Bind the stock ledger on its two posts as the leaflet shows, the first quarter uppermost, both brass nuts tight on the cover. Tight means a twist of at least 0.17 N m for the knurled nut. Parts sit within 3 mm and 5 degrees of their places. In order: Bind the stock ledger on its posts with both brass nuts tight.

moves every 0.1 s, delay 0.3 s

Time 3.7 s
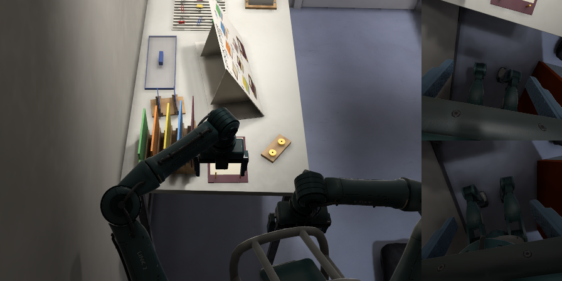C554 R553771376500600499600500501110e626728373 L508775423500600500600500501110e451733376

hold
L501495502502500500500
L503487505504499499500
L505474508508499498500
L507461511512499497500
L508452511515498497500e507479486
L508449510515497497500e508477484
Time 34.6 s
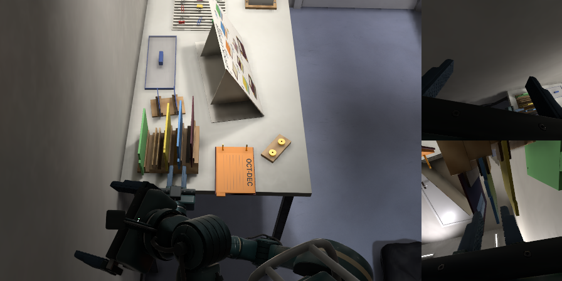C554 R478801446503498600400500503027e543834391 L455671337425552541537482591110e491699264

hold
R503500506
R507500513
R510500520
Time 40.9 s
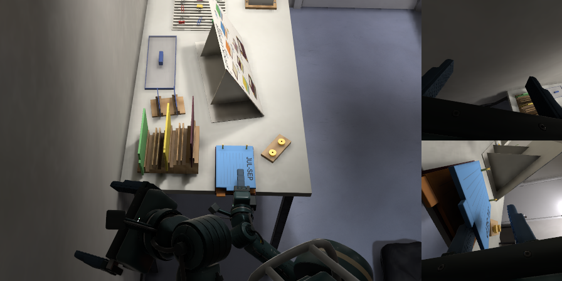C554 R525819449502514599498401514051e582850366 L455671337425552541537482591110e491699265

hold
R498500496
R495500490
R490500482
R486499475500500500474
R482493472499500498500
R476485474498499495500
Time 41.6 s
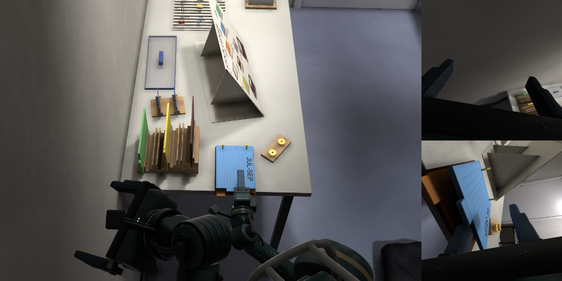C554 R525819447502514599498401514053e582850365 L455671337425552541537482591110e491699265

R465478486495497486500
R454473499492494477500
R446473509490493471500
R443477515489494468500
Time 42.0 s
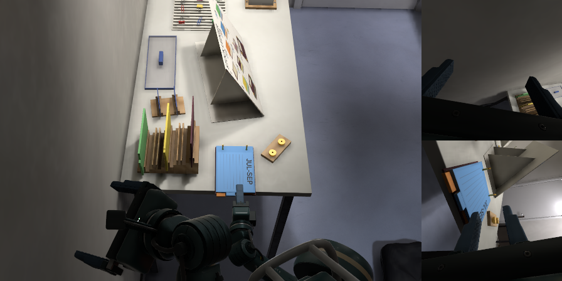C554 R523816433501514599495401514029e581850358 L455671336425552541537482591110e491699265

R442485521489495465500
R443494526489495464500e470486534
R445503531489496465500e473484533
R448508534489498466500
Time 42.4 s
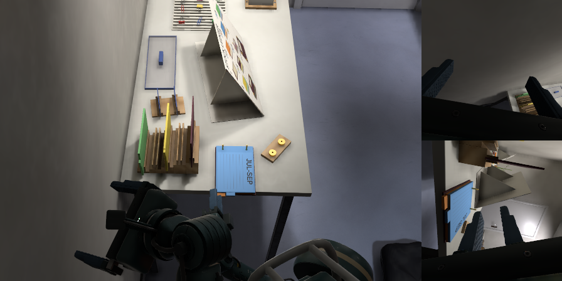C554 R503806426498508600454412507027e560849362 L455671336425552541537482591110e491699265

R453511538488500468500
R459513541488501471500
R468513545488502475500
R477513547489502479500
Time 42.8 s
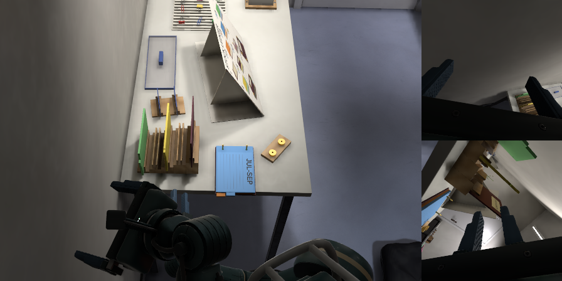C554 R476806426497500600414448498027e542842368 L455671336425552541537482591110e491699264

R486511547491501483500
R495509544493501488500
R501506532496500494500
R505504519
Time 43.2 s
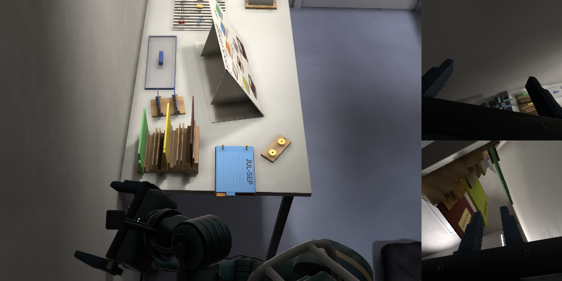C554 R457810435501498600401484501027e525830374 L455671336425552541537482591110e491699264

R505503509499499500500
hold
R500501500
hold
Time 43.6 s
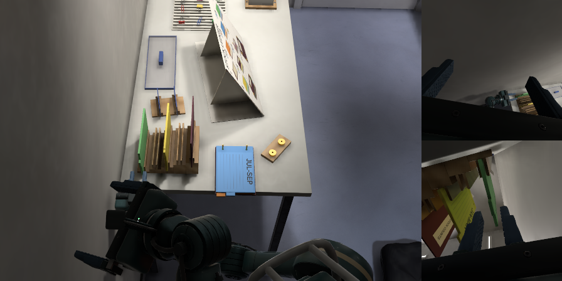C554 R448812449502498600400501503027e519821379 L455671336425552541537482591110e491699264

R500501501
R503500506
R506499513
R510499520500500501500
R513499524
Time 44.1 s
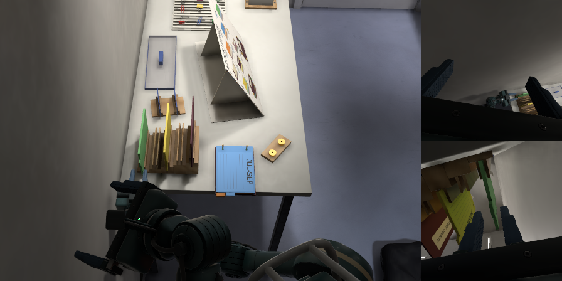C554 R448813450502498600400502502027e519822380 L455671336425552541537482591110e491699264

R513500523
R510500520500500500473
R507500514
R504499508
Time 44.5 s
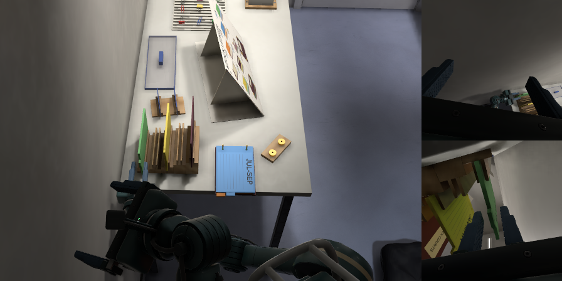C554 R448812459502499600400501502027e519819384 L455671336425552541537482591110e491699264

R502500503
hold
hold
hold
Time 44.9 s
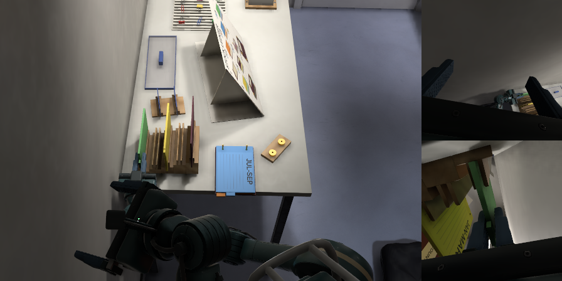C554 R448812466502499600400501502006e518815387 L455671337425552541537482591110e491699264

hold
R498497499
R497492496
R494483490
R493475485501500501500
R495467479504499505500
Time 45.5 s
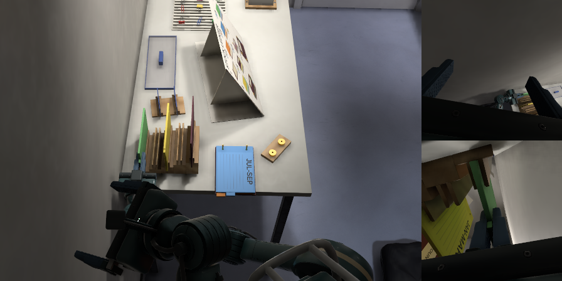C554 R448812466503499600400501503006e518815387 L455671337425552541537482591110e491699264

R501461474508499511500
R511456470513500518500
R519453467518500524500
R528453466521500529500
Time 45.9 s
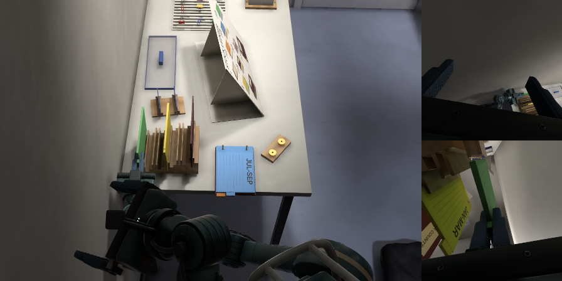C554 R449802459502499600400497502006e518817385 L455671337425552541537482591110e491699265

R535457466522500532500
R543464467523500533500
R549473468522500533500
R555483470521500533500
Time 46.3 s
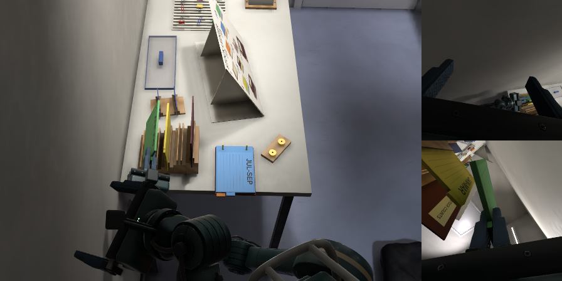C554 R461782450501494600409458499006e523824383 L455671337425552541537482591110e491699265

R558493471519501532500
R558505473515501530500
R556517475511500528500
R551533479506500523500
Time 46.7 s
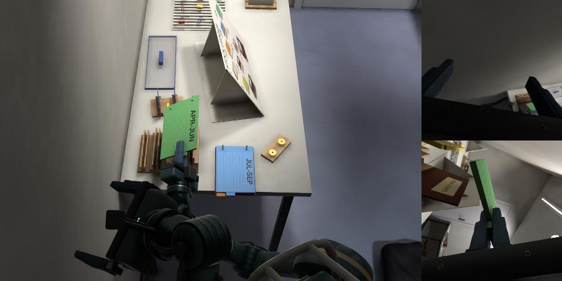C554 R486770446504489599448415493006e532832382 L455671337425552541537482591110e491699265

R543546484501499518500
R533555489497498513500
R525559492494498509500
R518556494493498506500
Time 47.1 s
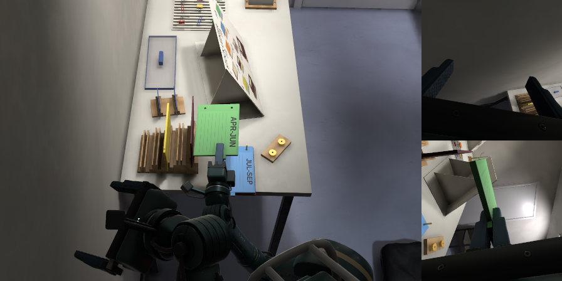C554 R509774446507494600486401495006e545842377 L455671337425552541537482591110e491699265

R512548496494498504500
R507538498496499502500
R503529499497500501500
R501519500
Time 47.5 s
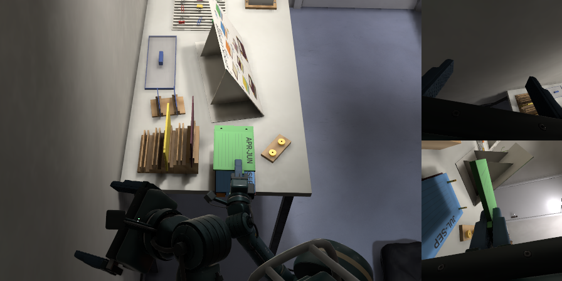C554 R523801448503510599499400510006e565849365 L455671337425552541537482591110e491699265

R500510500
Re506500499
R500501500
hold
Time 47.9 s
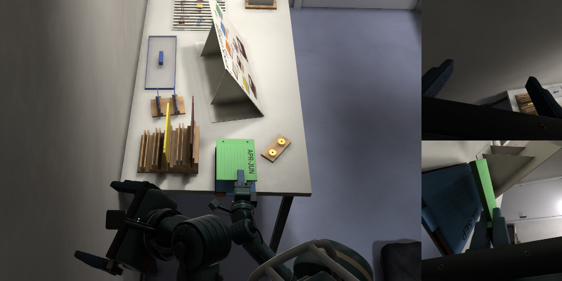C554 R525814449502515599499401515006e573850360 L455671337425552541537482591110e491699264

hold
hold
R499500500501500500500
R499501500
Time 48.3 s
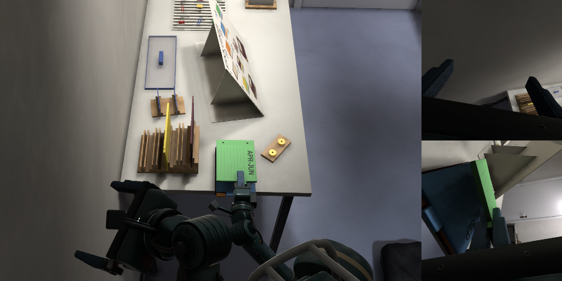C554 R525815449502515599499401515006e574850360 L455671337425552541537482591110e491699264

R500503500501500499500
R500504500
R500504500
R500504500
R500504500
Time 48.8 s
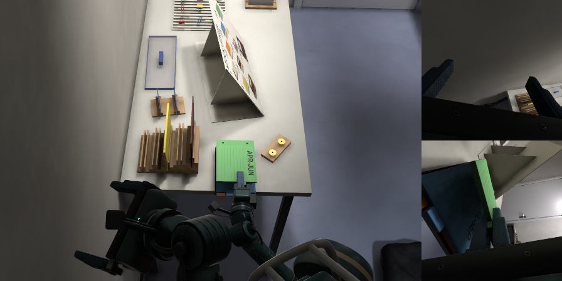C554 R525816449502514599498401514006e575850360 L455671336425552541537482591110e491699264

R500505500
R500505500
R500504500
hold
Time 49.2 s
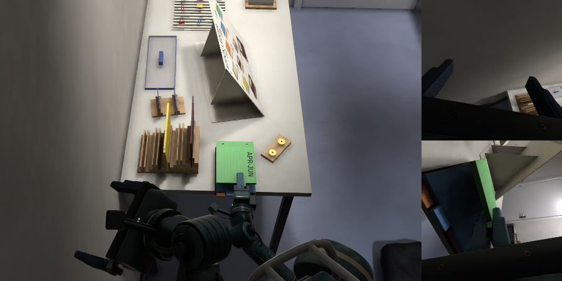C554 R525818449502513599499401514006e576850359 L455671336425552541537482591110e491699264

hold
R500500500
hold
R500500500500500500534
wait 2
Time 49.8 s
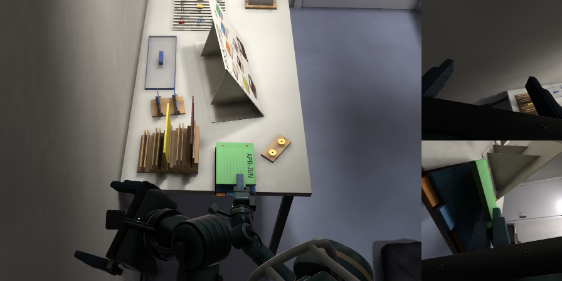C554 R525819449502514599498401514006e577850358 L455671337425552541537482591110e491699264

hold
hold
hold
hold
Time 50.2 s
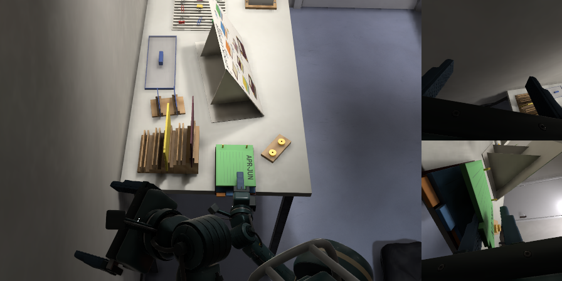C554 R525819449502514599498401514031e577850358 L455671337425552541537482591110e491699264

hold
R498500496
R495500490
R490500481
R485498474500500499487
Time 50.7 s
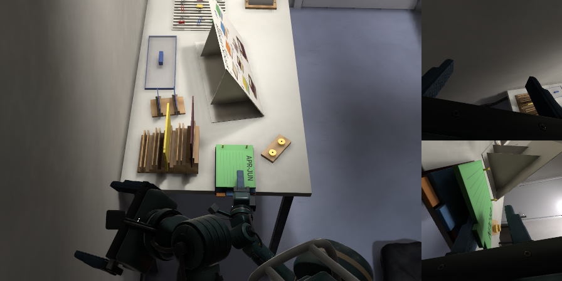C554 R525819449502514599498401514040e577850358 L455671337425552541537482591110e491699264

R480490472499498496500e496499487
R474480477497496490500e496500500
R464471491493492477500
R453466506490489465500
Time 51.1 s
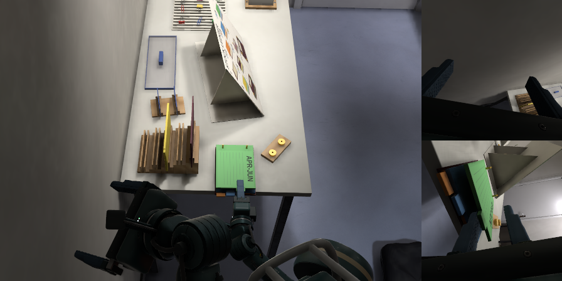C554 R524819438502514599497401514033e578850352 L455671336425552541537482591110e491699264

R447469518487488457500
R444476524486490453500
R444487530485494451500
R446497536485498451500
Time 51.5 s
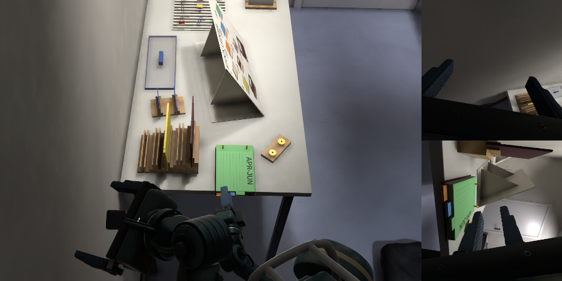C554 R510806429493507600457410504027e571850355 L455671336425552541537482591110e491699264

R455505543485503456500
R466507549487506463500
R481507550489507474500
R494506547492506483500
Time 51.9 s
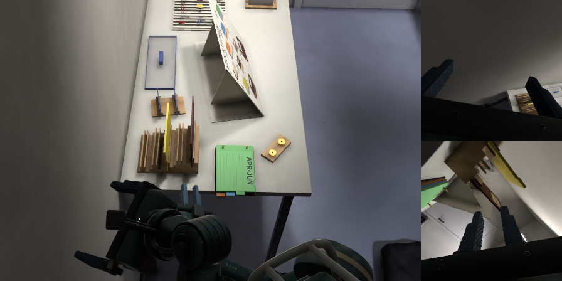C554 R483802431492501600408462493027e551846367 L455671336425552541537482591110e491699264

R502504534495503491500
R505503520
R504502508
hold
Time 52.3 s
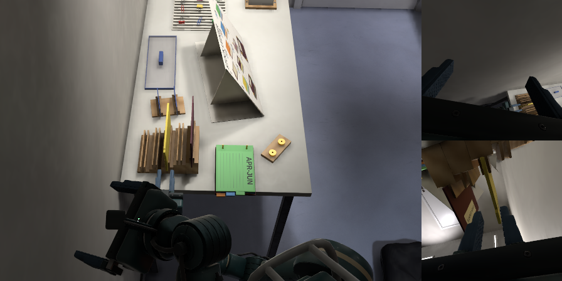C554 R468804446502499600400500502027e534836376 L455671337425552541537482591110e491699264

hold
hold
R503501507
R507500514
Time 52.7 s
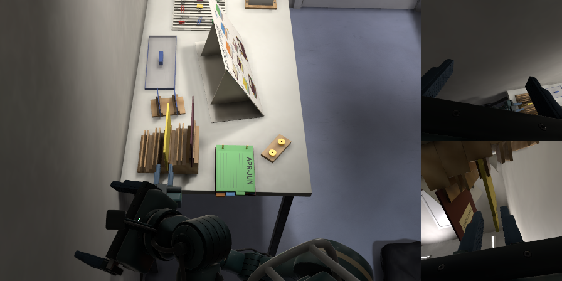C554 R468805449502499600400501502027e533834378 L455671336425552541537482591110e491699264

R510500520
R511500522500499500500
R511500522
R510500519500500500473
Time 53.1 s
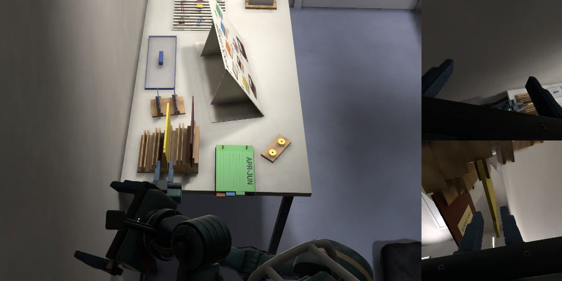C554 R468805454502499600400501502027e533834380 L455671336425552541537482591110e491699264

R507500513
R504500508
R502500503
hold
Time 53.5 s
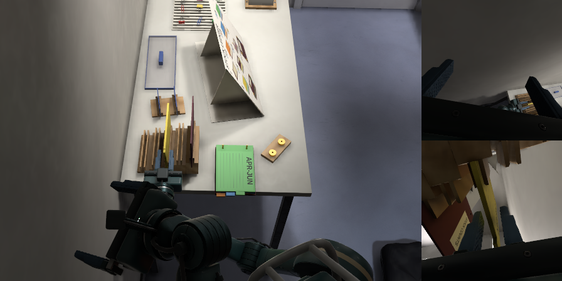C554 R468805464502499600400501502021e533831385 L455671337425552541537482591110e491699264

hold
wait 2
R498497498
R497492495
R495483491
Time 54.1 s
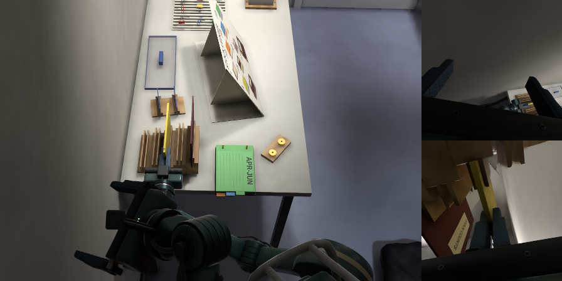C554 R468805465502499600400501502005e533831386 L455671336425552541537482591110e491699264

R493476486
R493469479504500503500
R496463473509500508500
R504457468515501515500
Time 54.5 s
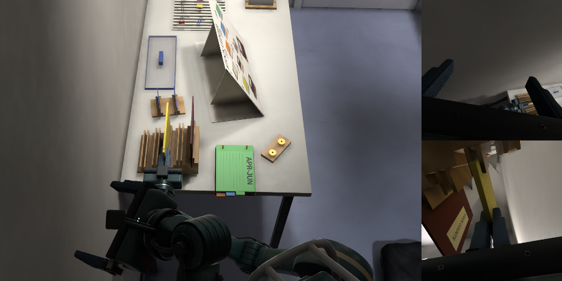C554 R468802463502500600400501502005e532830386 L455671337425552541537482591110e491699264

R512454464521502522500
R522457462527502529500
R530464464530501534500
R538475468530499538500
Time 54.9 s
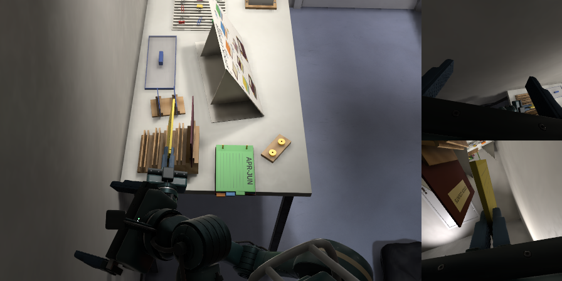C554 R472786452503495600401484502005e530831382 L455671337425552541537482591110e491699264

R544487471529498540500e518514490
R550504475525497540500e523518483
R552520479519496537500e525522474
R547536484510495531500e526523466
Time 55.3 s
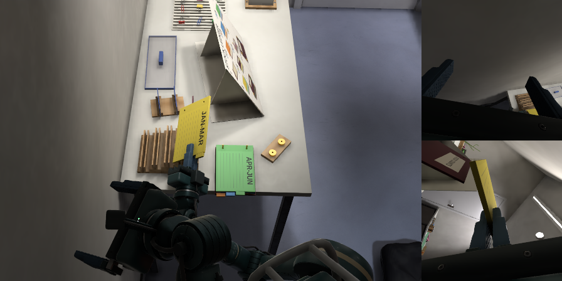C554 R492770443510484598436423494005e534834380 L455671336425552541537482591110e491699264

R539548489502495524500e527522461
R531555493496496518500e528518459
R525558496493496513500e528514459
R519554498492496509500
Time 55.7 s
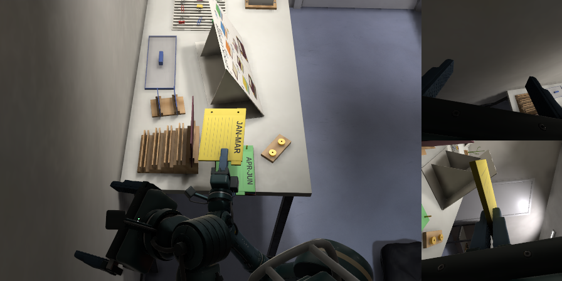C554 R512778444511491599483402492005e548843375 L455671337425552541537482591110e491699264

R514547499493497506500
R508536499496498503500
R503528499498499501500
R501518500
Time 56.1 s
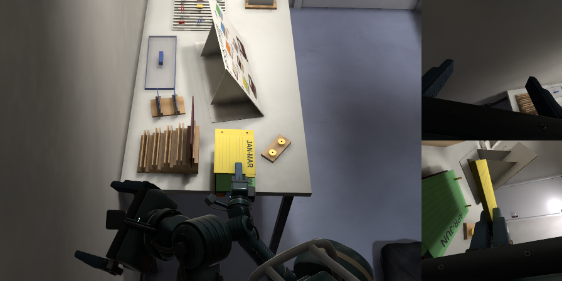C554 R523801448504509600498400509005e566849365 L455671337425552541537482591110e491699264

R500509500
R500504500
hold
hold
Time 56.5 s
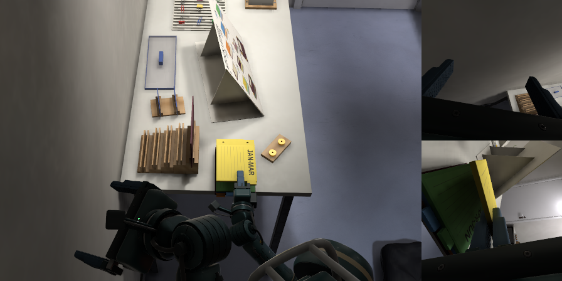C554 R525814448501514599498401514005e574850360 L455671337425552541537482591110e491699264

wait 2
R500500500
R500502500
R500504501
R500504501
R500504500
